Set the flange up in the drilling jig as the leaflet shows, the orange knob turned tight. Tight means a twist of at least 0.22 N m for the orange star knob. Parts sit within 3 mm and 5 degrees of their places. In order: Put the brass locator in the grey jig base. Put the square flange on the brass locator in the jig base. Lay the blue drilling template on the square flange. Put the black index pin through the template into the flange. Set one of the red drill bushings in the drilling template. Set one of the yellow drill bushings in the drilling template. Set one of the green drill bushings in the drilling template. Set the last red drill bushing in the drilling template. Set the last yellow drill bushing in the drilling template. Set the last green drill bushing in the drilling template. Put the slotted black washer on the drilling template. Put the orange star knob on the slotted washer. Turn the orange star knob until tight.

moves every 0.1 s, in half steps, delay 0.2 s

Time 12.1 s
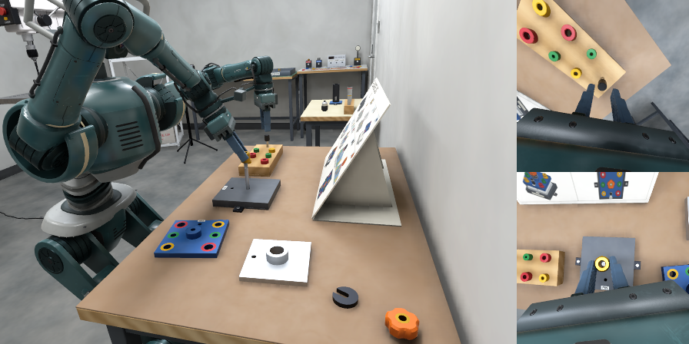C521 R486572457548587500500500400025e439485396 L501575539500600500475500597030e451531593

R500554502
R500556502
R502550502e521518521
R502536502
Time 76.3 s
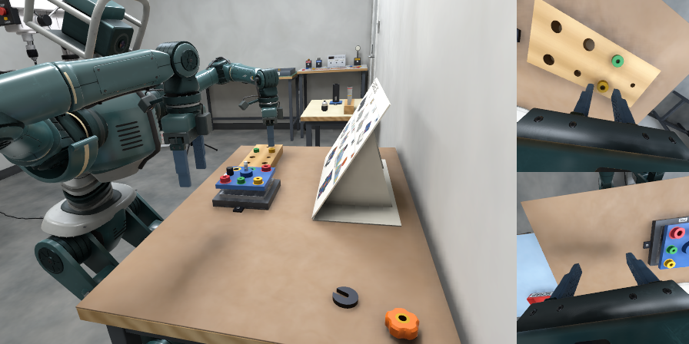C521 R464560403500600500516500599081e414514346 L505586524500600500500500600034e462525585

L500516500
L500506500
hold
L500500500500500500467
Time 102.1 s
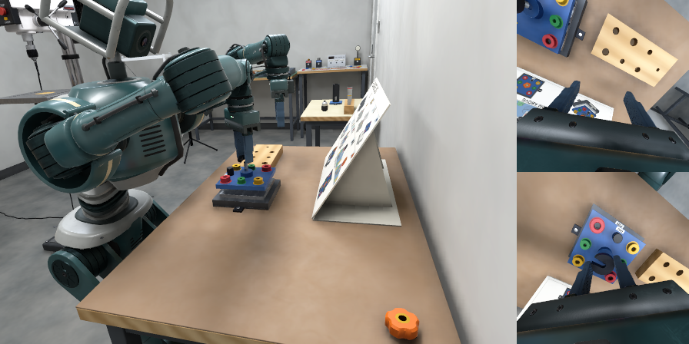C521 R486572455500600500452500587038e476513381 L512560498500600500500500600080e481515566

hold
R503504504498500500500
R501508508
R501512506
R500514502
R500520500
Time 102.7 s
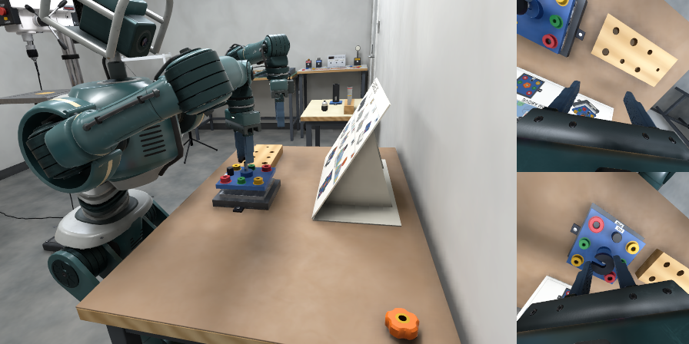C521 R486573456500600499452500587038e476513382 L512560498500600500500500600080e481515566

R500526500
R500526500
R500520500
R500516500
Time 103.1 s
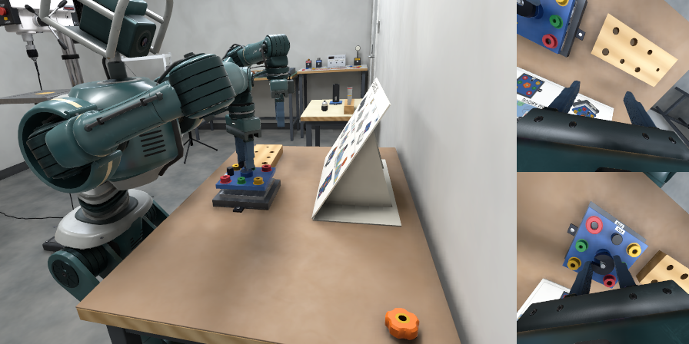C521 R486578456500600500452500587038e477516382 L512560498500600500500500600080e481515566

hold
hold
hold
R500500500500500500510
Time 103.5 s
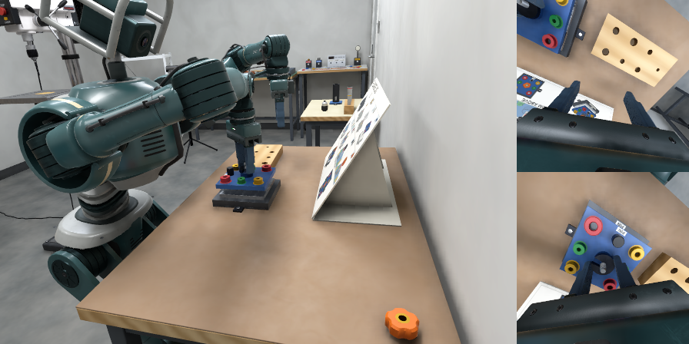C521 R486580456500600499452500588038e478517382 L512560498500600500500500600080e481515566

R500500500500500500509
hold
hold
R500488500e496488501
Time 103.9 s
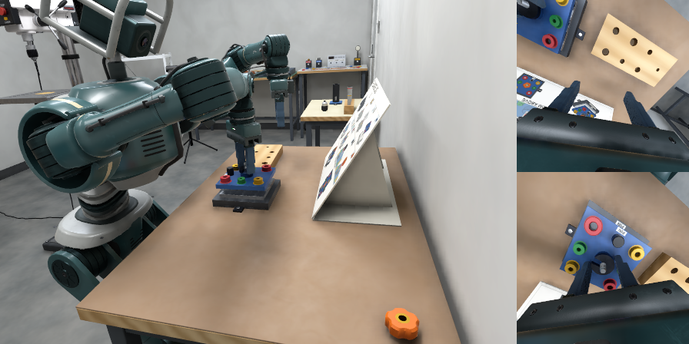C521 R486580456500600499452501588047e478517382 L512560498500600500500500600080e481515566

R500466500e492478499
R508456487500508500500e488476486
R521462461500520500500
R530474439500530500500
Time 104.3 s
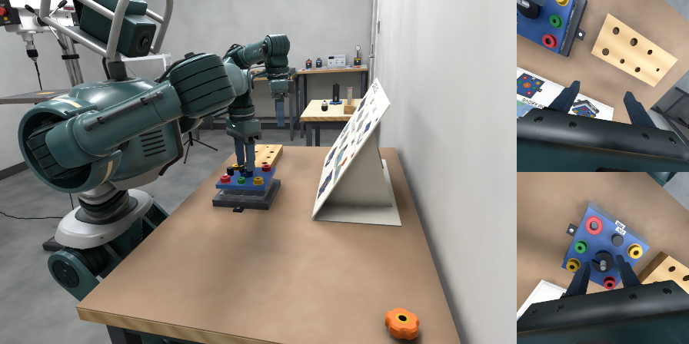C521 R486575456500600499452500588047e476513381 L512560498500600500500500600080e481515566

R533490431500536500500
R536504424500540500500
R542510413500540500500
R545512407500540500503
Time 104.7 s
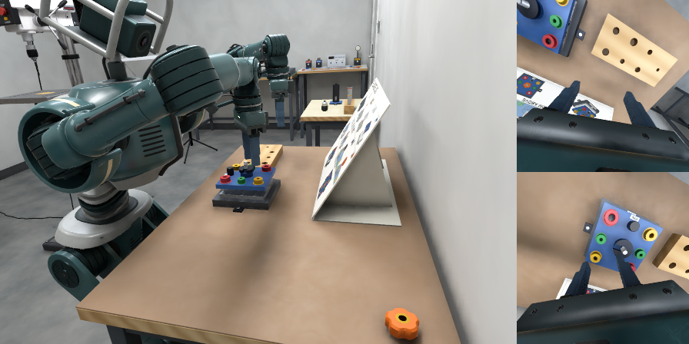C521 R493570443500600500475500597047e472512369 L512560498500600500500500600080e481515566

R547512404498540500500
R547512404498540500500e470508448
R547514404500540500500e469506454
R547514404500540498500
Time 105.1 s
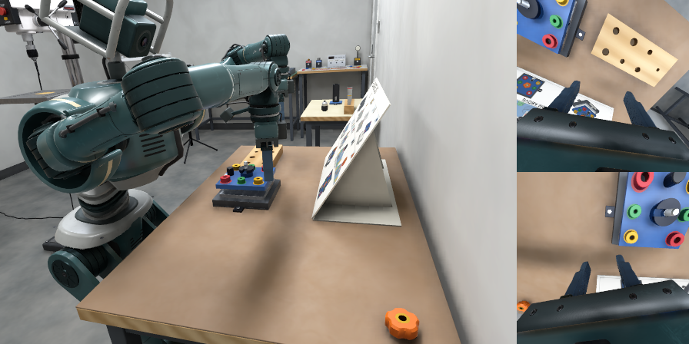C521 R503573422500600500506500600047e465515355 L512560498500600500500500600080e481515566

R547512402498540498500
R545512403498538500500
R545514405500538500500
R547514404500540500500
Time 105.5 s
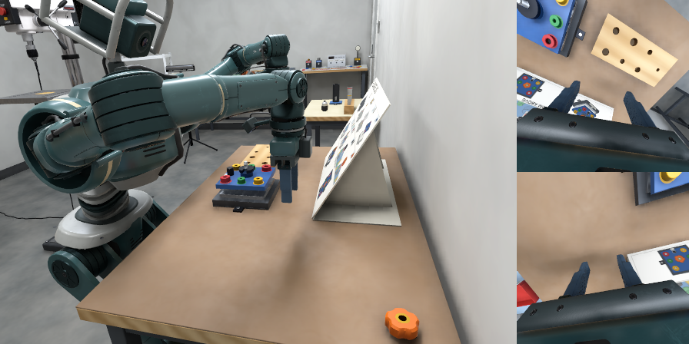C521 R515576398500600500539500592050e460518347 L512560498500600500500500600080e481515566

R547512404498540500500
R547512404498540500503
R547514402498540498500
R547514404500540498500
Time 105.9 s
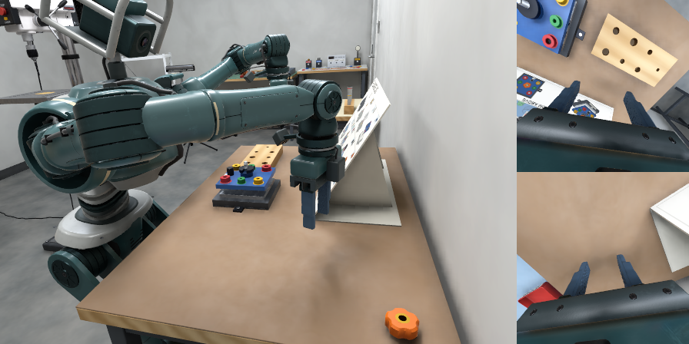C521 R526579376499600500565500576053e458522344 L512560498500600500500500600080e481515566

R547512404500540498500e516508512
R546512411498540500500
R541512419498538500500
R536516426500536498500
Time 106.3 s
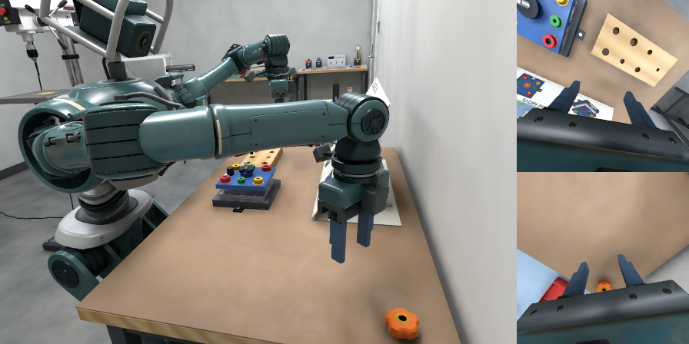C521 R536582355500600500586500552053e462525347 L512560498500600500500500600080e481515566

R535518434500532498500
R527522452498524498500
R518530471498514498500
R510528484498506500500
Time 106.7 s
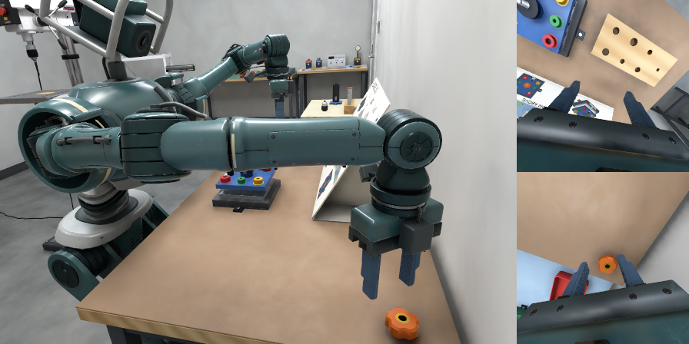C521 R542585342500600500595500531053e469531355 L512560498500600500500500600080e481515566

R503514495500502500500
R502502500
hold
hold
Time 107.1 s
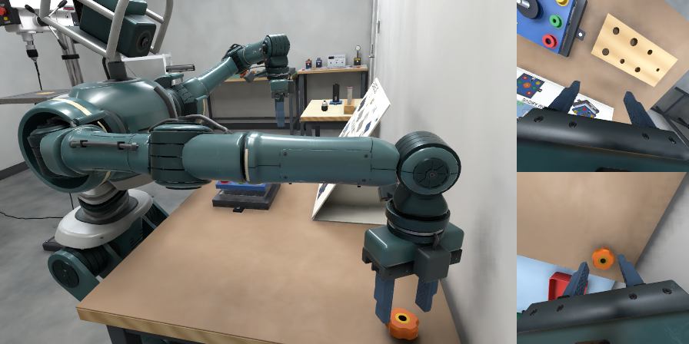C521 R544589338500600500596500526053e471534358 L512560498500600500500500600080e481515566

hold
hold
R500514500
R500526500
R500530498
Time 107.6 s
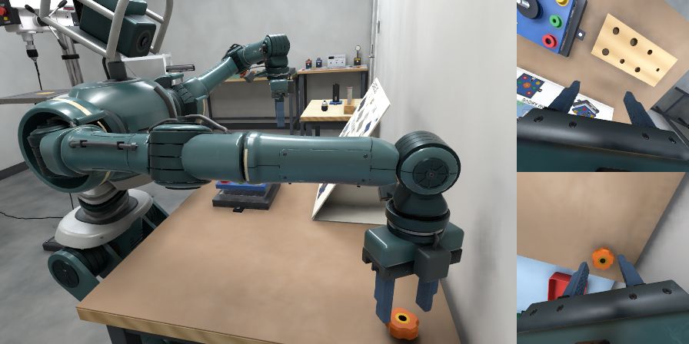C521 R544590339500600500596500527053e472535358 L512560498500600500500500600080e481515566

R500526498
R500516500
hold
hold
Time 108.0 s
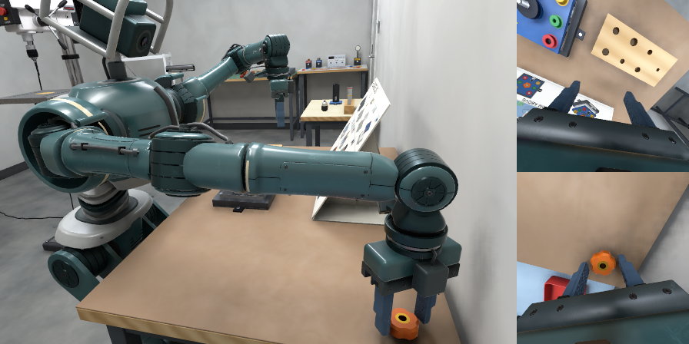C521 R544596338500600500596500527053e472538357 L512560498500600500500500600080e481515566

R500500500500500500460
R500500500500500500460
R500500500500500500460
R500500500500500500460
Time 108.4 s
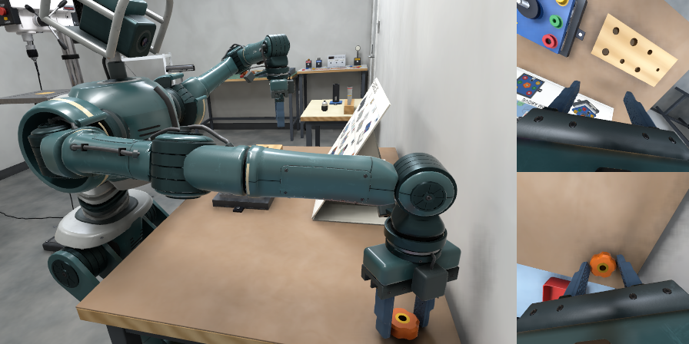C521 R544596338500600500596500527041e472538357 L512560498500600500500500600080e481515566

hold
hold
R500476500
R499454504500498500500
R491444523500486500500
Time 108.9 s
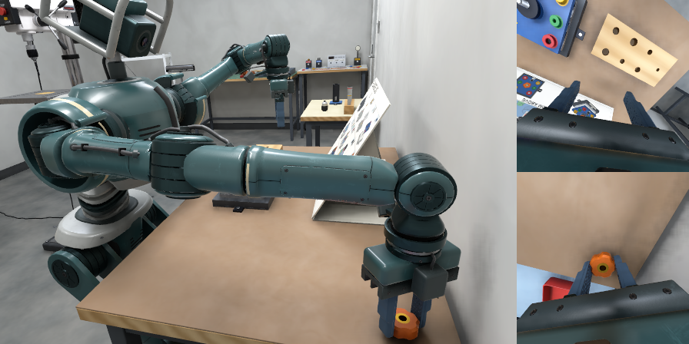C521 R544596338500600500596500527040e472537357 L512560498500600500500500600080e481515566

R480448543500472500500
R472460557500460500500
R467474565500448500500
R463480578502444502500
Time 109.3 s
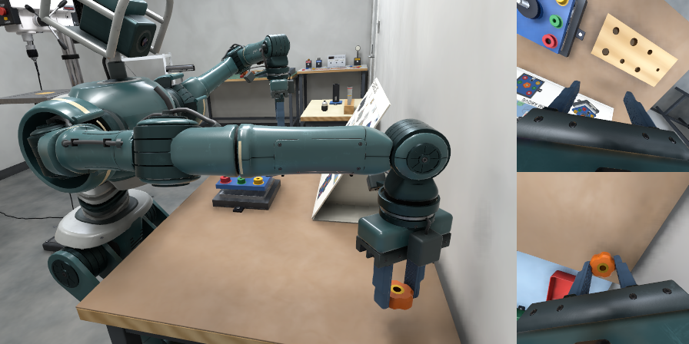C521 R540583347500600499589500545040e465528350 L512560498500600500500500600080e481515566

R456480589502444502500
R453482594500444502500
R453484596500444502500e485480492
R453484598502444502500e492478499
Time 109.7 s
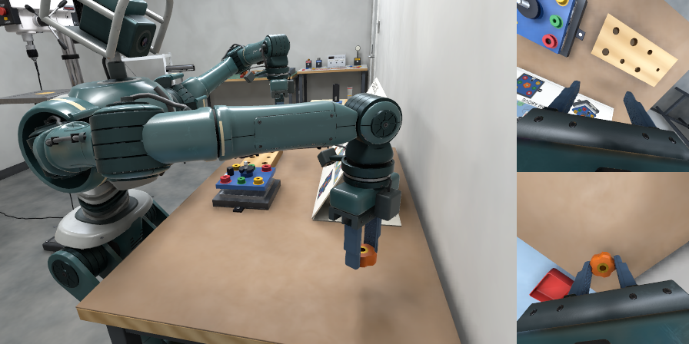C521 R531579365500600499562501578040e459523344 L512560498500600500500500600080e481515566

R454482600502444502500
R454482600502442500500
R453484598502444502500
R453482596500446502500
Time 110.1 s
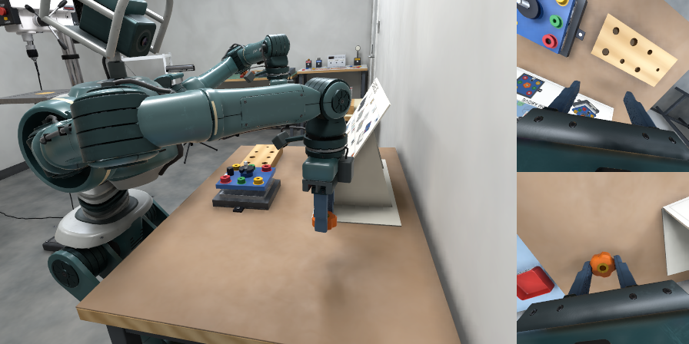C521 R520575387501600499523500597040e458519345 L512560498500600500500500600080e481514566

R453482598500444500500
R454482600502444500500
R453484596502446502500e524482539
R453484596500444502500
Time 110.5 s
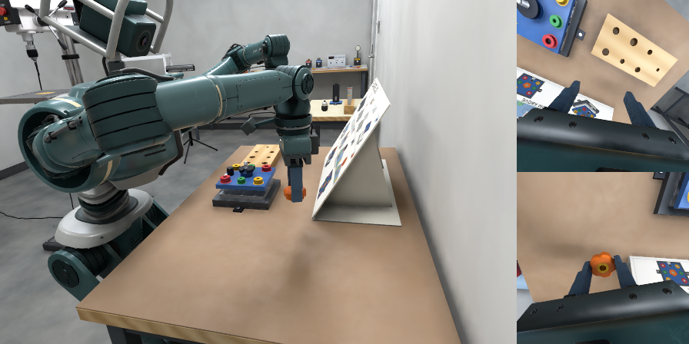C521 R509572409501600500480501598040e462517350 L512560498500600500500500600080e481514566

R453482598500444500500
R453482598502446500500
R453482596502446502500
R456486591500444502500
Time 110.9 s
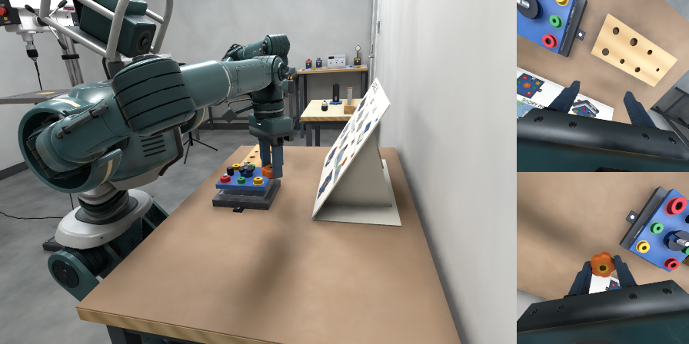C521 R499568430501600500441501581040e468513361 L512560498500600500500500600080e481515566

R461488582500444500500e523490563
R464492574502448500500e518492558
R469498565502456500500
R476512548500468502500
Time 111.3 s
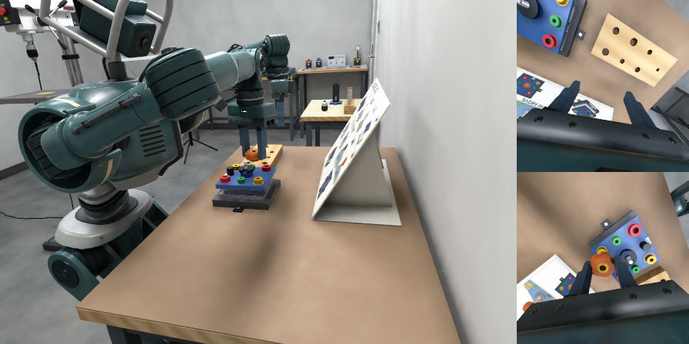C521 R489565449500600500413501550040e474511375 L512560498500600500500500600080e481515566

R486522530500482500500
R494518513
R497506505500498500500
hold
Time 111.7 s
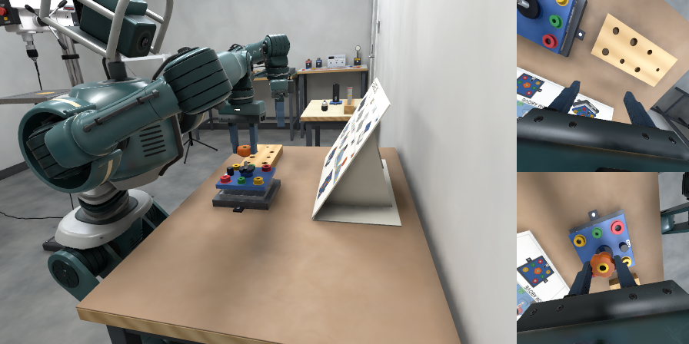C521 R486568456500600499406501535040e476513382 L512560498500600500500500600080e481515566

R500500500
hold
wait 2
R502510498502500500500
R504518497
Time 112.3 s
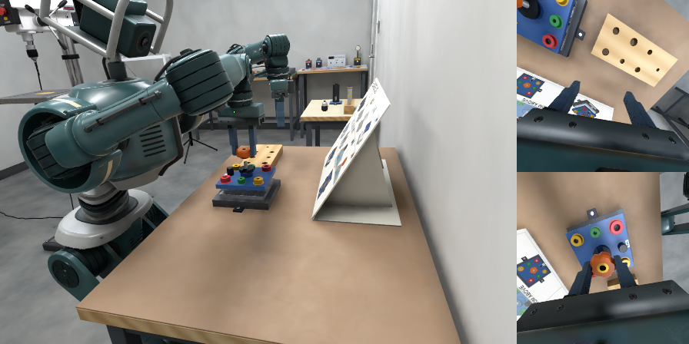C521 R486569456500600499406500535040e476513382 L512560498500600500500500600080e481515566

R502520500
R500518500
R500516500
R502516500
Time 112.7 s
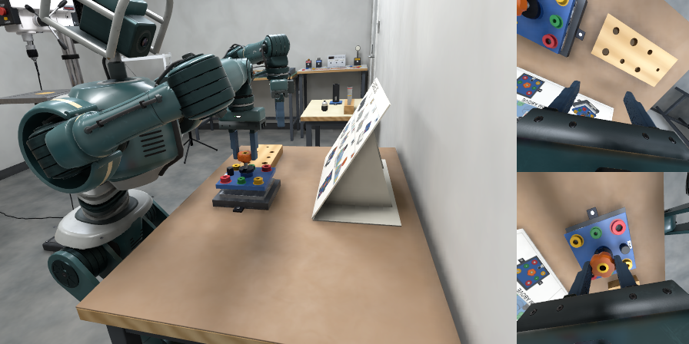C521 R486573456500600500406500535040e477516381 L512560498500600500500500600080e481515566

R500510498
hold
R502502498
hold
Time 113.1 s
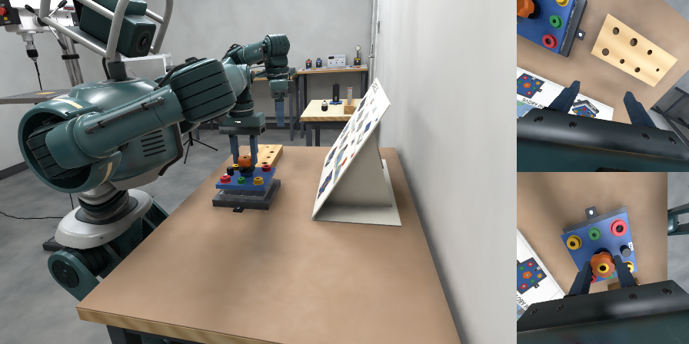C521 R486575456500600500406500534040e477517381 L512560498500600500500500600080e481515566

R502502498500508500500
R502502498500546500500
R502502498500588500500e492476501
R502502498500606500500
R502502498500608500500
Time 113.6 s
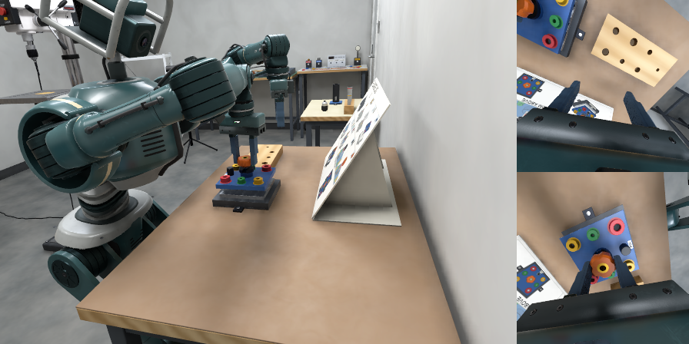C521 R486575456500600500423500564040e477514382 L512560498500600500500500600080e481515566

R502502498500610500500e488470504
R502502498500610500500
R502502498500610500500
R502502498500608500500e485468508
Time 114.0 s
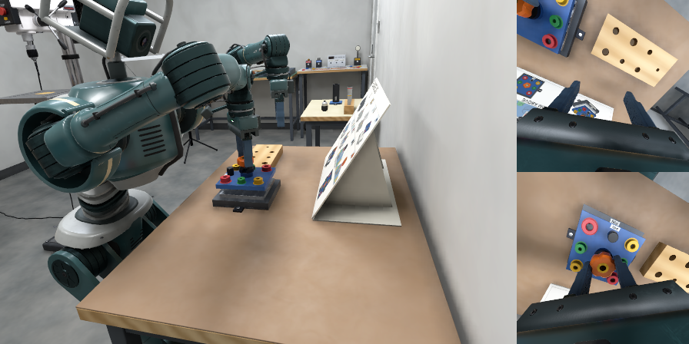C521 R486575456500600501485499599040e474508382 L512560498500600500500500600080e481515566

R502502498500610500500
R502502498500612500500
R502502498500610500500e482464515
R502502500500610500500
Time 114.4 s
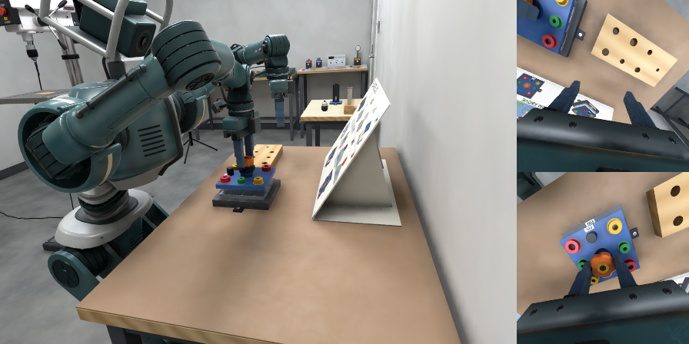C521 R486575456500600501570499571040e471501384 L512560498500600500500500600080e481515566

R502502500500612500500
R502502500500610500500e475464522
R502502500500610500500
R502502500500608502500
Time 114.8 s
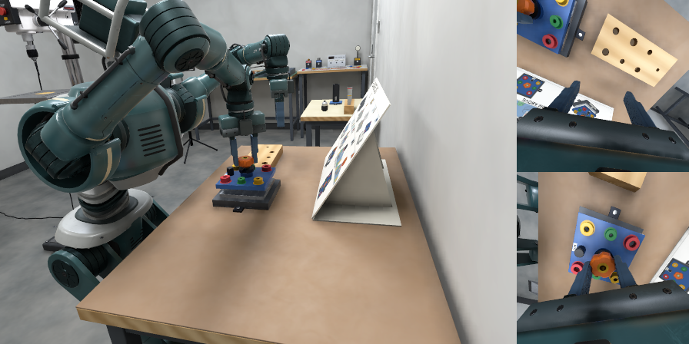C521 R486575456500600501600500496040e466493388 L512560498500600500500500600080e481515566

R502502500500610502500e472462530
R502500500500610502500
R500500500500610502500
R500500500500612502500
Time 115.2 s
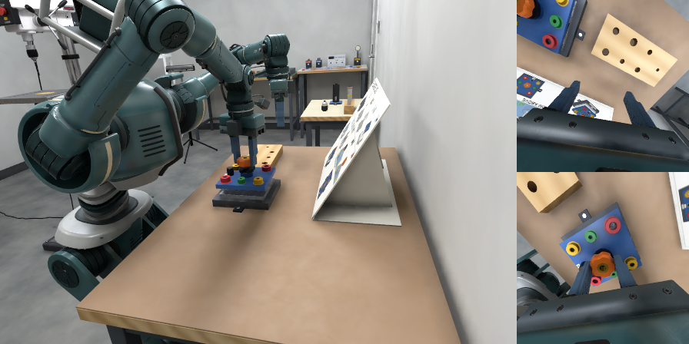C521 R486575456500600501573500431040e460485394 L512560498500600500500500600080e481514566

R500500500500610502500
R500500500500608502500
R500500500500606502500e474482530
R500500500500608502500e492494511
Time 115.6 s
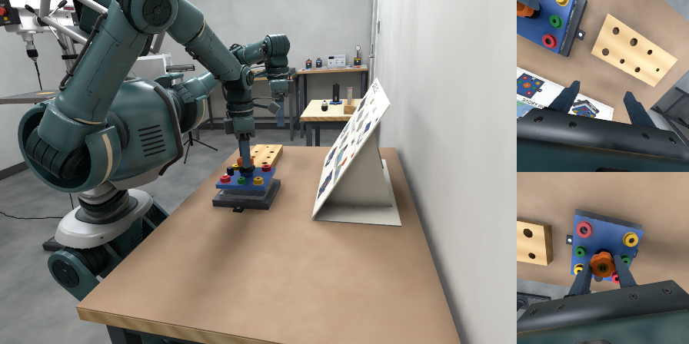C521 R486575456500600500487500401040e453479402 L512560498500600500500500600080e481515566

R500500500500608502500e504502497
R500500500500602502512e504502497
R500500500500562502500
hold
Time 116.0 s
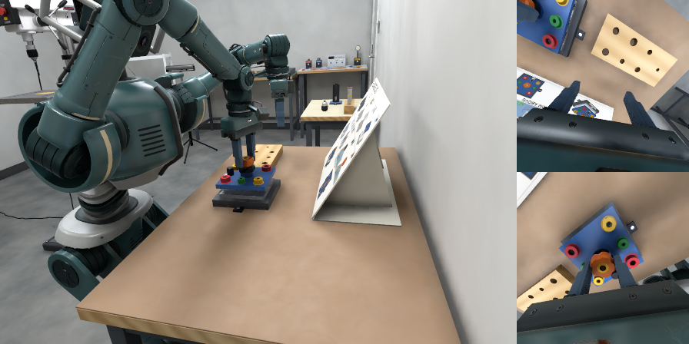C521 R486575456500600500419500441041e452478404 L512560498500600500500500600080e481515566

R500500500500504500500
R500502500500494500500
R500502500500454500500
R500500500500412500500
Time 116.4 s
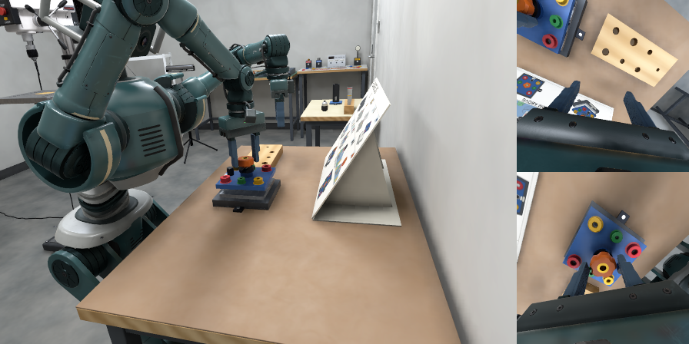C521 R486575456500600500415500448052e451478404 L512560498500600500500500600080e481515566

R500500500500394500500
R500500500500392500500
R500500500502392500500
R502500500502394500500
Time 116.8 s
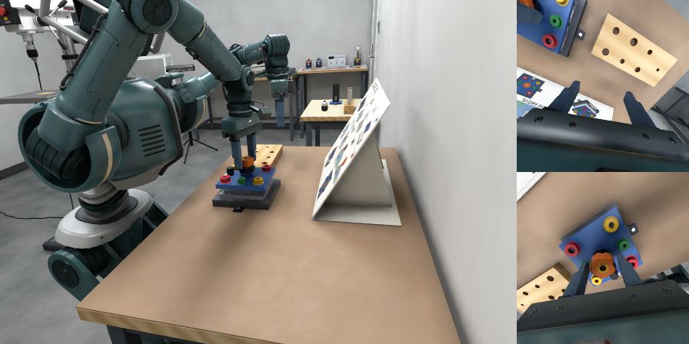C521 R486575456500600500473500404052e459484396 L512560498500600500500500600080e481515566

R500500500500392500500
R500500500500394500500
R500500500500392500500
R500500500500392500500
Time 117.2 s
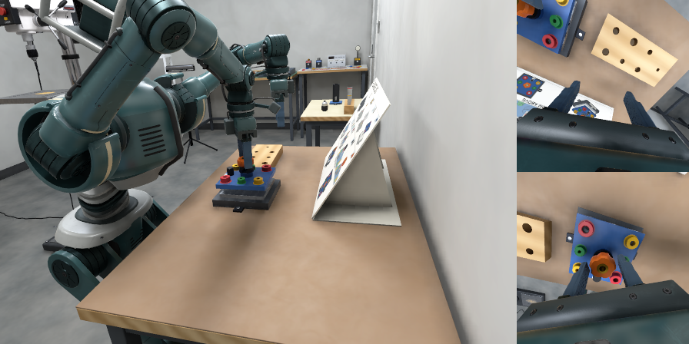C521 R486575456500600500552500415052e466492389 L512560498500600500500500600080e481515566

R500502500502392500500e520532483
R500502500502392500500
R500500500500392500500
R500500500500392500500
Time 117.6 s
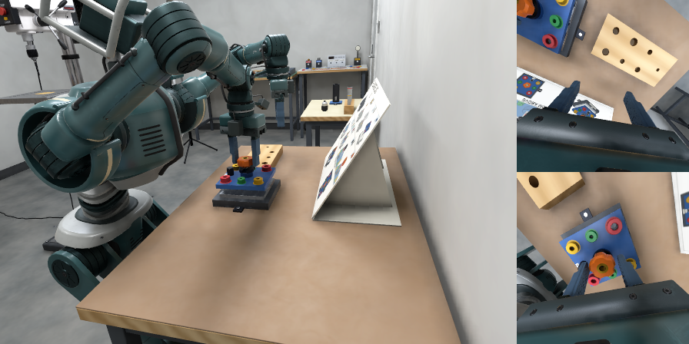C521 R486575456500600501598500482052e470500385 L512560498500600500500500600080e481514566

R500500500500394500500
R500500498500392500500e511528492
R500500500500392500500
R500500500500392500500
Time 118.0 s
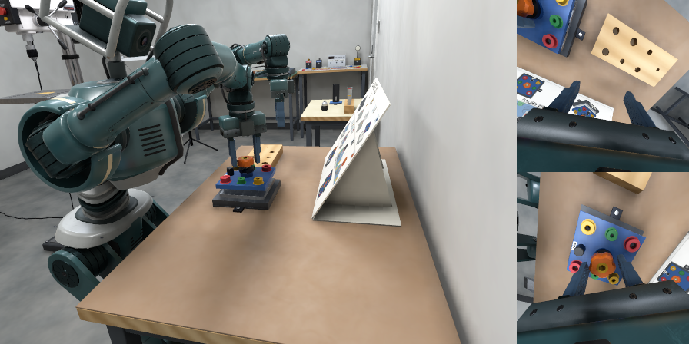C521 R486575456500600501580500560052e474507383 L512560498500600500500500600080e481515566

R500502500500390500500
R500502500500392500500e510524497
R500500500500392500500
R498500500500392500500
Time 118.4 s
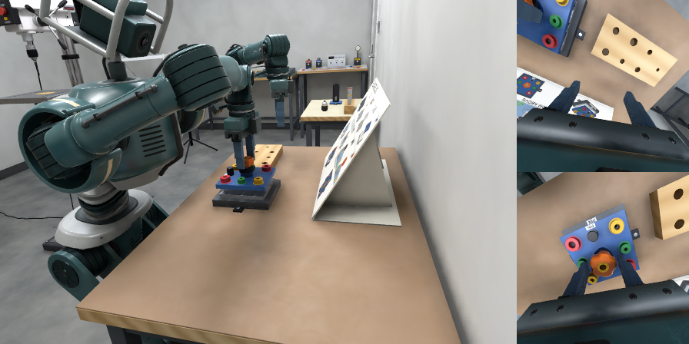C521 R486575456500600500510500599052e476514381 L512560498500600500500500600080e481515566

R500502500500392500500
R500500500500390500500
R500500500500392500500e504516499
R500500500500398500460
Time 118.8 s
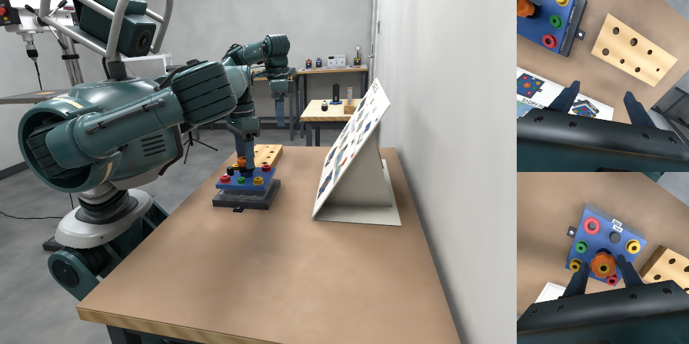C521 R486575456500600501442500581052e478520381 L512560498500600500500500600080e481515566

R500500500500436500460
R500500500500478500460
R502500498500498500460
hold
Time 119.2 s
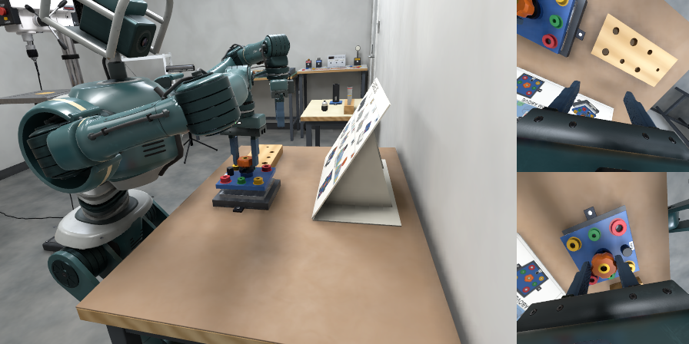C521 R486575456500600501406500534040e479522381 L512560498500600500500500600080e481515566

hold
R502500500498548500500
R502502500498594500500
R502500500500610500500
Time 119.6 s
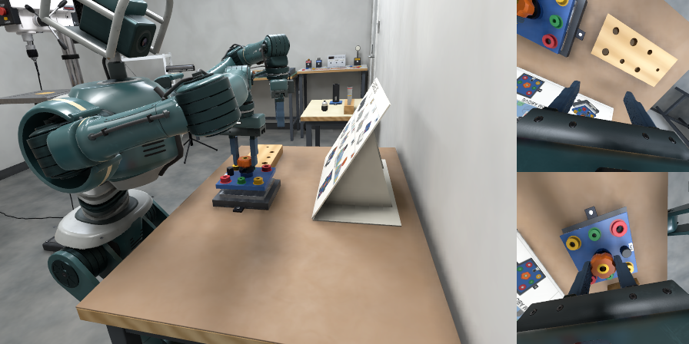C521 R486575456500600501417500555040e479521381 L512560498500600500500500600080e481515566

R502500498498610500500e492472501
R502500498498610500500
R504500497498612500500
R504500497498612500500
